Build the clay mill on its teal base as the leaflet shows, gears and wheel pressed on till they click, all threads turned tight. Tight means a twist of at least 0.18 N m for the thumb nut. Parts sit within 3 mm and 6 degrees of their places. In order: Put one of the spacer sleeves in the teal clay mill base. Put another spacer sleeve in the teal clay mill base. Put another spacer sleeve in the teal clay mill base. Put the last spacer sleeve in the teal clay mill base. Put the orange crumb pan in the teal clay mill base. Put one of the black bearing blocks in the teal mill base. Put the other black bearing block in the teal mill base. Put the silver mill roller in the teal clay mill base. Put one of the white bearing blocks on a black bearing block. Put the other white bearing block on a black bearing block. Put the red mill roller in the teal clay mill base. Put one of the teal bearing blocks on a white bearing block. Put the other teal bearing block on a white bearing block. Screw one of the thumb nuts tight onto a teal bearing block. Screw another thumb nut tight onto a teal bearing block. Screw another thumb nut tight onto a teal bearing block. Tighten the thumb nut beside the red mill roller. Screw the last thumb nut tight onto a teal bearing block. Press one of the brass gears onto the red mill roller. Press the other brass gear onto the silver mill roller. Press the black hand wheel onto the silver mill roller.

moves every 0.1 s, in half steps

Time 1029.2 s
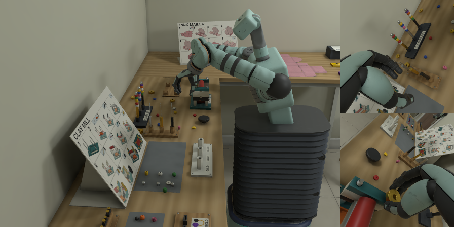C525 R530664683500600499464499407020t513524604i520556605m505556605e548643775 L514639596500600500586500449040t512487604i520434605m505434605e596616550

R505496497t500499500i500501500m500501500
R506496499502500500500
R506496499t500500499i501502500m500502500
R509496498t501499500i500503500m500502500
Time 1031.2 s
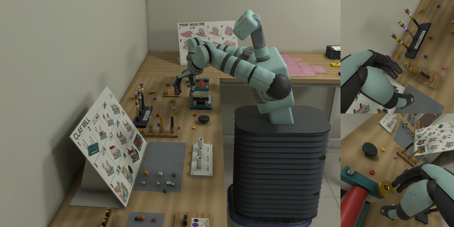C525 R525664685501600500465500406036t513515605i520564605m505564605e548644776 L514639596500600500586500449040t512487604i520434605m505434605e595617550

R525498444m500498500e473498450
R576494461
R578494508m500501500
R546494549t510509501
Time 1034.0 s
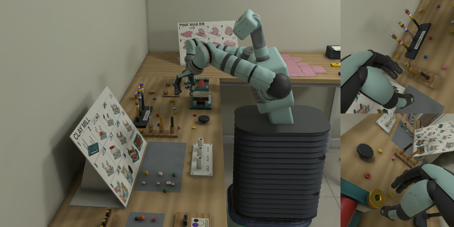C525 R523664681500600500464500407036t513515605i520563605m506564606e545643771 L515639596500600500586500449040t512487604i520434605m505434605e596616550

hold
hold
R500500502
hold
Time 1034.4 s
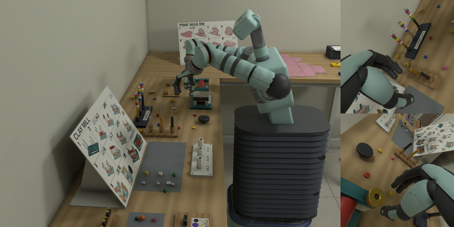C525 R523665681500600500464500407036t513515605i520563605m506564606e545644771 L514639596500600500586500449040t512487604i520434605m505434605e596616550

R502498502
hold
hold
R545496486
R584496477
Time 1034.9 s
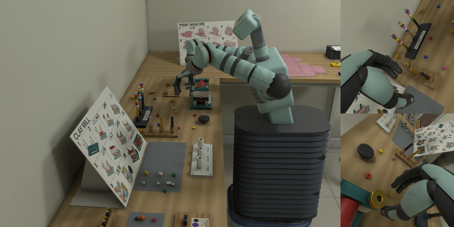C525 R526665680500600500464500407037t508514604i520563605m506564606e545643770 L514639596500600500586500449040t512487604i520434605m505434605e596616550

R577496510
R548496550t512509501
R483498560t504504500e528522546
R429498542t501501500
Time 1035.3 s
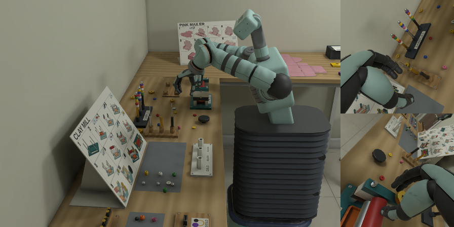C525 R534665686499600500465500406040t514515605i520563605m508571607e549643778 L515639596500600500586500449040t512487604i520434605m505434605e596616550

R425500496t499500500
R457502455m499494499
R525498444m499498500
R577494459
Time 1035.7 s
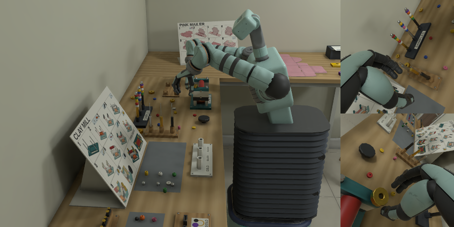C525 R526665680500600501464501407037t509513605i520563605m506563606e545643771 L514639596500600500586500449040t512487604i520434605m505434605e596616550

R577494510
R547494552t511510501
R481498559t504505500
R427500541t501502500e509528516
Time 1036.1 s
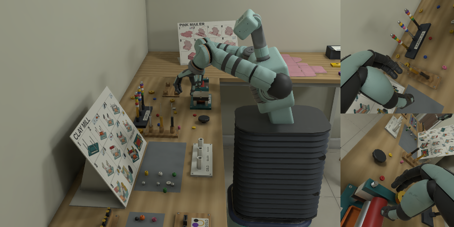C525 R534665686500600500465500406039t513515605i520563605m507571607e550642778 L515639596500600500586500449040t512487604i520434605m505434605e596616550

R423502496m499493498
R457502455m500495498
R525498444
R576494461
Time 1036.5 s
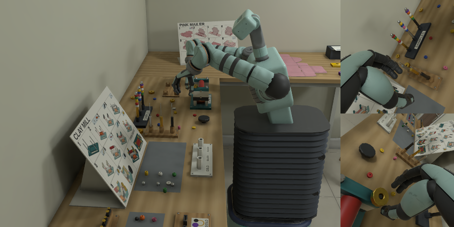C525 R526666680500600501464501407037t509514605i520563605m506563605e545643771 L514639596500600500586500449040t512487604i520434605m505434605e596616550

R577494510t504501500m500501501
R548494550t512509501
R481496559t504504500
R427500543t501501500
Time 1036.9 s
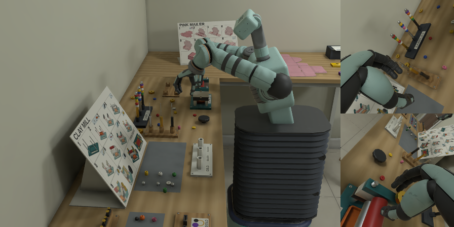C525 R534665686500600500465500406040t513515605i520563605m507571607e550642778 L515639596500600500586500449040t512487604i520434605m505434605e596616550

R423502496m498493499
R457502455t499500500m499494499e466510445
R525498444
R577494459m500500499
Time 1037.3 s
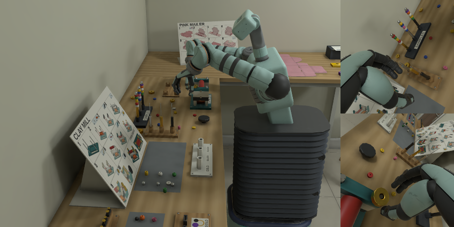C525 R526666680500600501464501407037t509513605i520563605m505563605e545643771 L514639596500600500586500449040t512487604i520434605m505434605e595617550

R577494510
R545494551t511510500m500501500
R479496559t504504500
R427500543t501501500
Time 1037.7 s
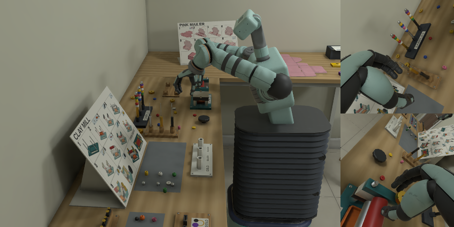C525 R534665686500600500465500406039t513515604i520563605m507570606e549642778 L515639596500600500586500449040t512487604i520434605m505434605e596616550

R425502496m498493499
R457502455m499494499
R523496443m500498500e472498452
R577494459
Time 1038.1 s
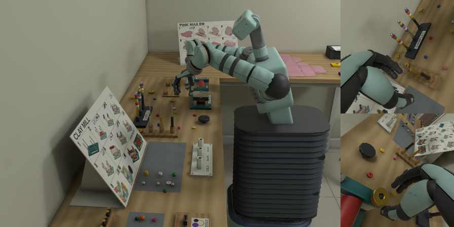C525 R526666680500600501464501407037t509513605i520563605m505563605e545643771 L514639596500600500586500449040t512487604i520434605m505434605e595616550

R577494510
R547494552t514509501
R481498559t505505500
R427500541t501502500
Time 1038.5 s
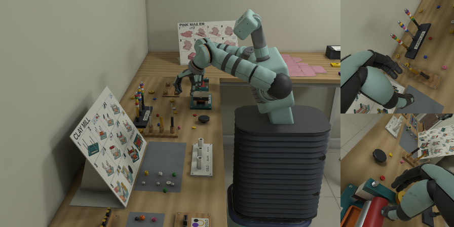C525 R534665686500600500465500406039t514515605i520563605m508570606e549643778 L515638596500600500586500449040t512487604i520434605m505434605e596616550

R423502498t499500500
R455502457m498494499
R522496445m499499500
R575494457e487488473
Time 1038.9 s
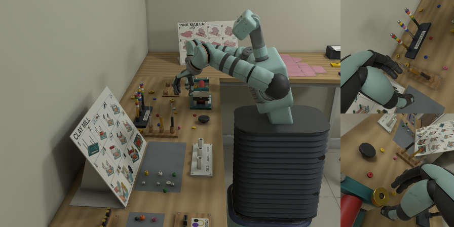C525 R526666680500600501464501407037t510514604i520563605m505563605e545643771 L514639596500600500586500449040t512487604i520434605m505434605e595616550

R571494491
R539494520t514509501
R493496529t505505500
R462498528t501502500
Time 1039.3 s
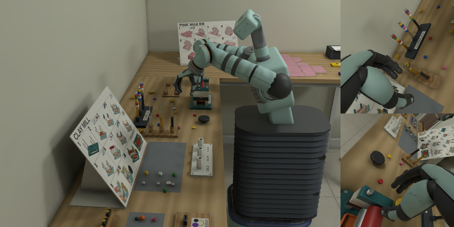C525 R534665681499600500464500407036t513515604i520563605m505563606e547642774 L515639596500600500586500449040t512487604i520434605m505434605e596616550

R468500518
hold
hold
hold
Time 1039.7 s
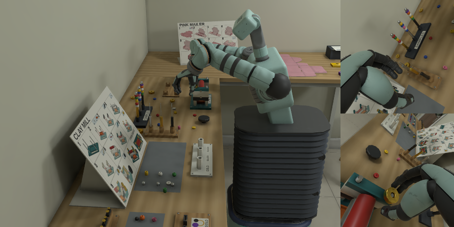C525 R530666684500600500464500407036t513515604i520563605m505563606e547643775 L514639596500600500586500449040t512487604i520434605m505434605e596616550

hold
hold
R502498502
R504496503
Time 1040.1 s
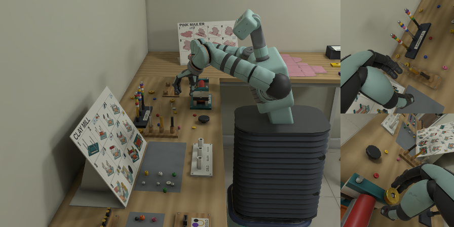C525 R530666684500600500464500407036t513515604i520563605m505563606e547643775 L514639596500600500586500449040t512487604i520434605m505434605e596616550

hold
hold
hold
hold
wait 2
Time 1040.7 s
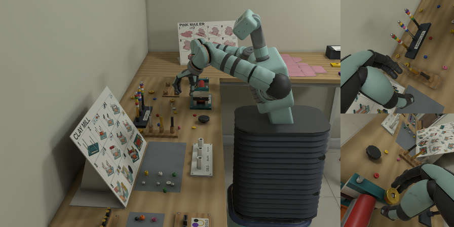C525 R530665684500600500464500407036t513515604i520563605m505563606e548643775 L514639596500600500586500449040t512487604i520434605m505434605e596616550

R506496501
hold
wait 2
Rt500505500i500494500m501494500
Rt500511500i500489500m501489500
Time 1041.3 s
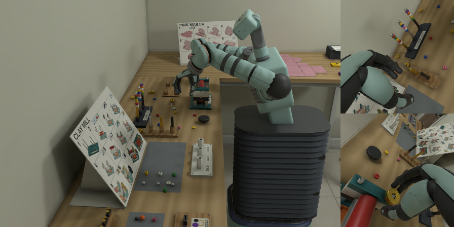C525 R530665684500600500464500407033t513516605i520562605m505562606e548643775 L514639596500600500586500449040t512487604i520434605m505434605e596616550

Rt500507499i500497499m500496499
Rt502524492i499489496m499489495
Rt505539479i497480492m499481490
Rt508547467i496473488m499475486
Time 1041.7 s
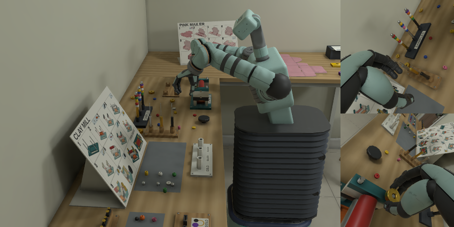C525 R530665684500600500464500407019t514525604i520557605m505556604e548643775 L514639596500600500586500449040t512487604i520434605m505434605e596616550

R502496500498522500500t507545468
R502496500500558500500t505542472i496474489m499477488
R502496500500582500500t505539476i494478491m500479490e499440484
R502496500500592500500m501480490
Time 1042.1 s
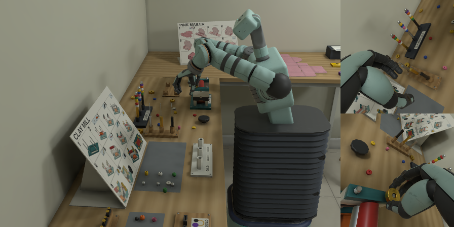C525 R531665684501600500433500426017t509526603i519557605m503555604e548635774 L515639596500600500586500449040t512487604i520434605m505434605e596616550

R500496500500594500500t510536479i498477491m501482491
R502496500500592500500t511538478i503476490m501482491
R504494499500570502500t512540475i502474489
R505494495500536502500t512537477i496476490m501491496
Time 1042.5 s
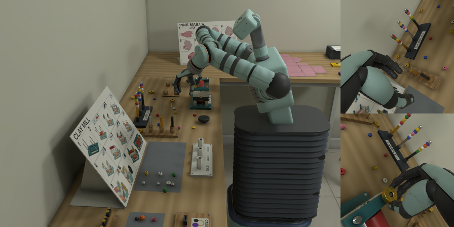C525 R529666685500600500402500480004t504535600i522554605m507548602e548617764 L514639597500600499586500449040t512487604i520434605m505434605e596616550

Rt512526486i496481493m498489495
Rt509510496i500485495m497490497
Rt509504500i500489497m499492498
R506496499500500500500t508499502i499492498m499494498
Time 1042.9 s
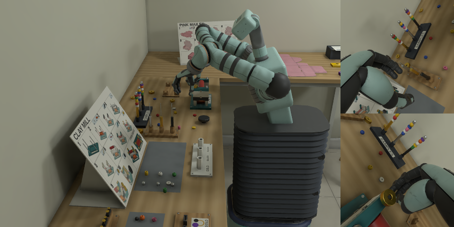C525 R529665685499600499401499485000t506545597i519551605m505549604e548615763 L514639596500600500586500449040t512487604i520434605m505434605e596616550

R506496499t508501501i499489497m500491497
hold
hold
Rt508501501i498491497m499492497
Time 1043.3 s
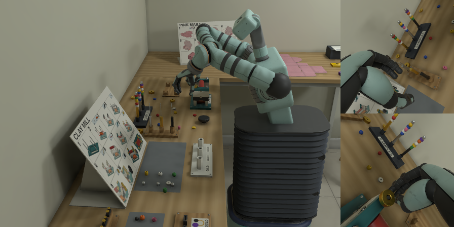C525 R528665685499600499401498486000t506544598i520549605m506548605e548615763 L514639596500600500586500449040t512487604i520434605m505434605e596616550

Rt507491504i499499499m499500499
Rt506478506i500509500m499510500
Rt506471506i501514500m500514500
Rt507467506i500513500m500512500
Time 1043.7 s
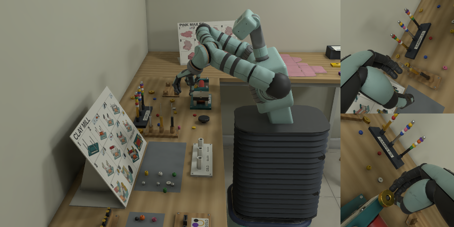C525 R528665685498600499401498486003t506541598i520557605m506557605e548615763 L514639596500600500586500449040t512487604i520434605m505434605e596616550

Rt509464506i500507500
Rt511461506
Rt515462504
Rt511480500
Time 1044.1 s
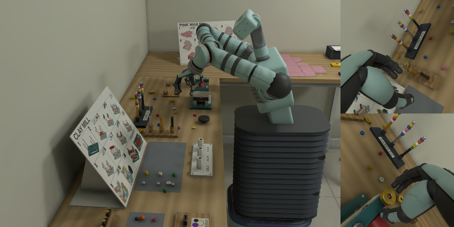C525 R529665684499600499401499485046t515505604i520564605m506563605e548615763 L515639596500600500586500449040t512487604i520434605m505434605e596616550

R500500500t499505500
Rt495514501
Rt495513501
Rt497508500
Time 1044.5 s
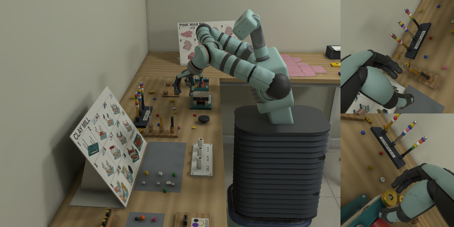C525 R529665684499600499401499485040t514511605i520564605m506563605e548615763 L514639596500600500586500449040t512487604i520434605m505434605e596616550

Rt498505500
R504498501500484500500t499502500
R507498497500448498500
R509496498500420498500
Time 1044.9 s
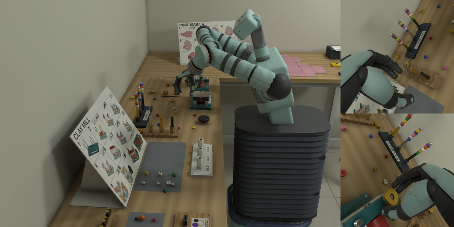C525 R530665684500600500405500468036t512515605i520564605m506563605e548620767 L515639596500600500586500449040t512487604i520434605m505434605e596616550

R506498501500408500500
R504498503500406500500e502590541
R502496502498408500500
R502496500498422502500
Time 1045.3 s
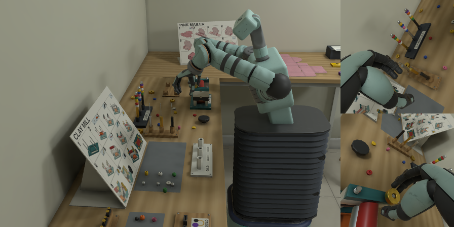C525 R530665684501600500448501415036t512515605i520564605m506563605e548638775 L514639596500600500586500449040t512487604i520434605m505434605e596617550

R502498500498458502500
hold
hold
hold
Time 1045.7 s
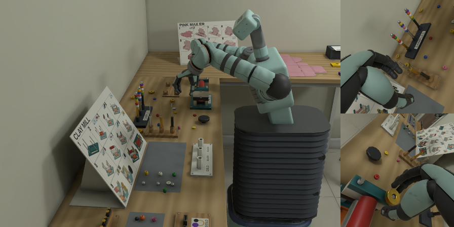C525 R530665683500600499464499407036t512515605i520564605m506563605e548642776 L514639596500600500586500449040t512487604i520434605m505434605e596616550

R502496502502500500500
R499496504
hold
hold
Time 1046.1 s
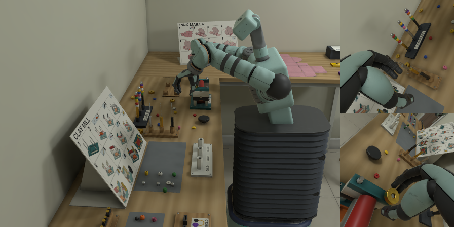C525 R530665684500600500464500407036t512515605i520564605m506563605e548641776 L514639596500600500586500449040t512487604i520434605m505434605e596616550

hold
Rt500506500i500495500m500494500
Rt500511500i500489500m500489500
Rt501507499i500497500m500497499
Rt503525492i499488497m499489496
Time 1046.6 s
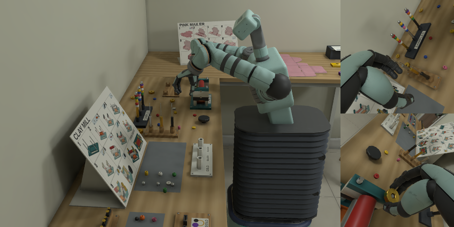C525 R530665684500600500464500407023t513523604i520558605m506558605e548641776 L514639596500600500586500449040t512487604i520434605m505434605e596616550

R504498503t505539478i497479492m499481490
R504498501500500502500t508547466i496473487m498475486
R504496501500520502500t508545467i496473487
R504496501500558500500t508546466i495471487m497473486
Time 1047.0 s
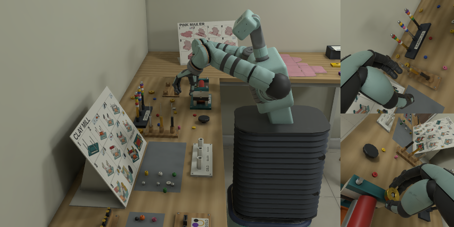C525 R530665684500600500453500412017t511527603i522556605m506556604e548640776 L514639596500600500586500449040t512487604i520434605m505434605e596616550

R504496499500584500500e499440484
R502496500500592500500i494472487m498474486
R500496502500592500500t515541472i494477490m498476488
R502496502500592500500t517536479i495480492m499481491
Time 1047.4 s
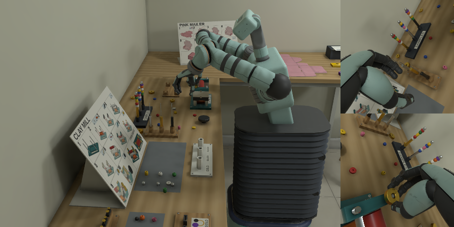C525 R530666684500600500408500461008t502531601i527552604m504551603e548624770 L514639596500600500586500449040t512487604i520434605m505434605e596616550

R502494500500572502500t518529485i493485494m500487494
R505494497500536502500t518520491i491487495m500492496
R509494494t509502500i496493498m499500500
Rt508494503i499497499m500504501
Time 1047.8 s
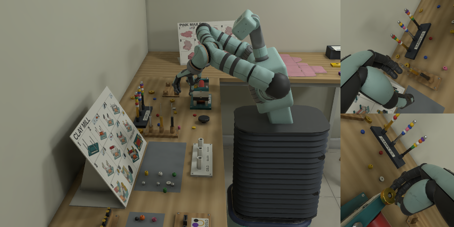C525 R529666685499600500401499485000t505541598i520553605m505548602e548614763 L514639597500600499586500449040t512487604i520434605m505434605e596616550

Rt508490505i499499500m500505502
R504496499500500500500t508494504i499495499m500499501
hold
Rt508496503 L504498499
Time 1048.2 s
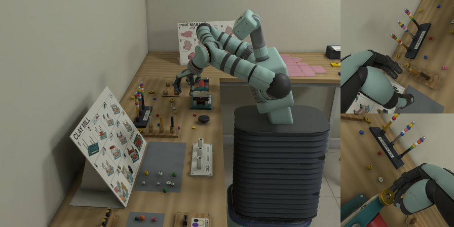C525 R529665685498600500401498485000t506539599i520552605m505549604e548614763 L515639596500600500586500449040t512487604i520434605m505434605e596616550

hold
hold
R509502496t507493503i500498500m500501500
Rt507485505i500505501m500507501
Rt507477505i500510500m500513501
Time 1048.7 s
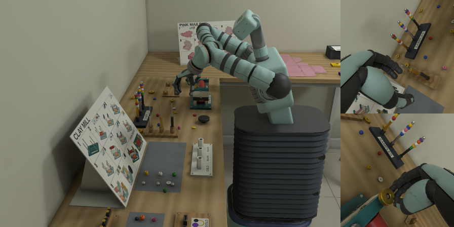C525 R529665685498600500401498485003t505539600i520554605m505553605e549614763 L514639596500600500586500449040t512487604i520434605m505434605e596616550

Rt507475505i500511500m500512501
Rt510472505m500508500
Rt512472504
Rt515469504
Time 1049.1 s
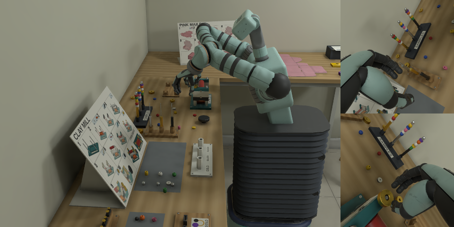C525 R528665685499600500401499485029t507522603i520564605m505563605e549614763 L514639596500600500586500449040t512487604i520434605m505434605e596616550

Rt517468503
Rt506492500
Rt496507500
Rt494511500
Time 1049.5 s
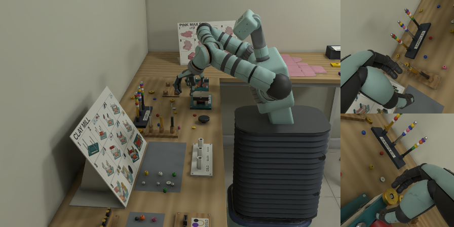C525 R529665684499600500401499485043t516508604i520564605m505564605e548614763 L515639596500600500586500449040t512487604i520434605m505434605e596616550

Rt495509500
Rt497507500
Rt497506500
hold
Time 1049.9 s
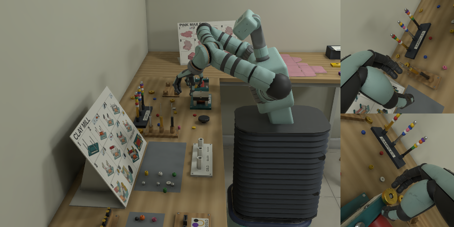C525 R529665684499600500401499485036t512516604i520564605m505564605e548614763 L515639596500600500586500449040t512487604i520434605m505434605e596616550

hold
R502498500500472498500
R507496497500432498500t500501500
R506496499500412500500t501499500
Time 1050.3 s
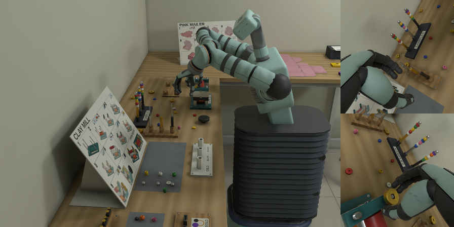C525 R530665684500600501411500454034t511517604i520564605m505564605e548621768 L514639596500600500586500449040t512487604i520434605m505434605e596616550

R504498503500408500500t501498500
R502498502500408500500e502586535
R502496500500410500500
R502498500498436500500
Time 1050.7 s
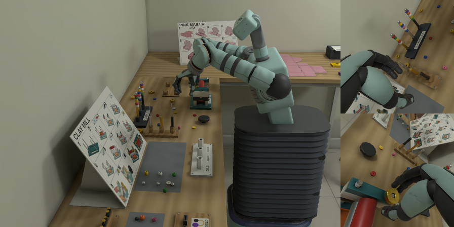C525 R530665684500600501458501409036t512515604i520564605m505564605e548638776 L514639596500600500586500449040t512487604i520434605m505434605e596617550

R502498500498472502500
hold
hold
hold
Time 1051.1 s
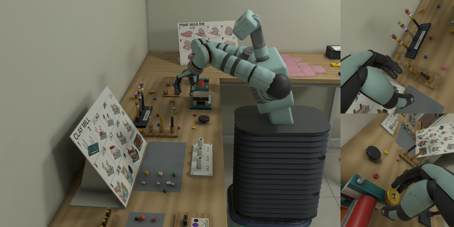C525 R530665684500600500464500407036t512515604i520564605m505564605e548640776 L514639596500600500586500449040t512487604i520434605m505434605e596616550

hold
hold
R502498502
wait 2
Rt500504500i500496500m500497500
Rt500509500i500491500m500491500
Rt501503500i500499500m500499500
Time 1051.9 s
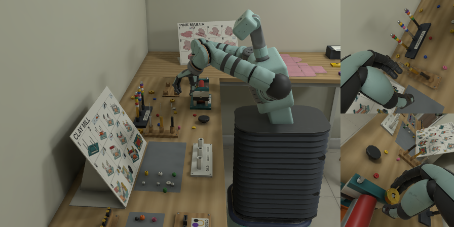C525 R530665684500600500464500407026t512520604i520559605m505558605e548640776 L514639596500600500586500449040t512487604i520434605m505434605e596617550

Rt502519495i499491498m500492497
Rt504535484i498482494m499484493
Rt508547467i497472488m499474487
R502496502500510500500t508546466i497472487
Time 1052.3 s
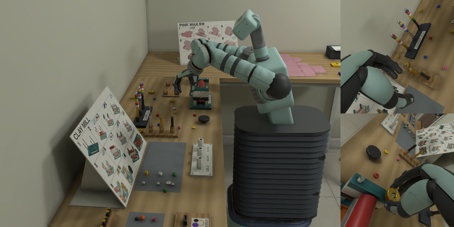C525 R530666684500600500463500407017t514526603i520557605m504554603e548640776 L514639596500600500586500449040t512487604i520434605m505434605e596617550

R502496502500546500500t508546466i496471487m500476488
R502496500500578500500t506543470i497472488m500480490
R502496500500590500500t509545467i495471487m500478488
R500496500500592500500t512544469i495473488e494422456
